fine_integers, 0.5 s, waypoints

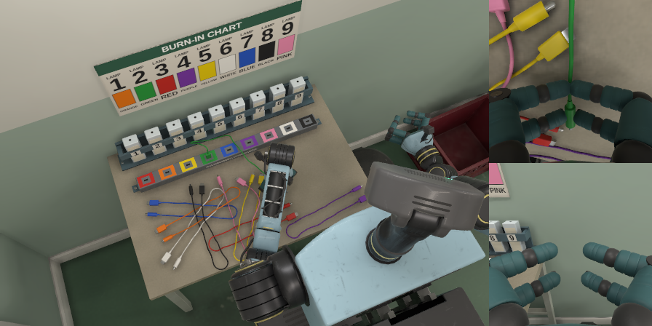R 420 -367 976, 100 0 -9, 0 -100 0, 23, tips 19 -20 109, 19 20 109, -19 19 109, -19 -19 109. L 405 25 813, -1 0 -100, 43 -90 0, 0, tips 19 6 108, 19 -7 108, -19 -11 108, -19 11 107. Base. Camera -39 297 2125, 39 -14 -91, -37 -93 -1
42014,-36692,97564,-23136,-18,-21217,2289,1858,-1955,10936,1857,1954,10903,-1857,1935,10928,-1857,-1902,10928,40537,2488,81307,30624,7000,-86,0,1857,560,10815,1857,-708,10790,-1857,-1131,10812,-1857,1085,10731,0,0,0

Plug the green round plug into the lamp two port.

41999,-36691,97556,-23132,-26,-21231,2292,1858,-2016,10927,1857,1947,10912,-1857,1970,10921,-1857,-1961,10925,43147,4824,89843,30108,5889,7318,0,1857,142,10512,1857,15,10259,-1857,-439,10391,-1857,496,10374,0,-3,0
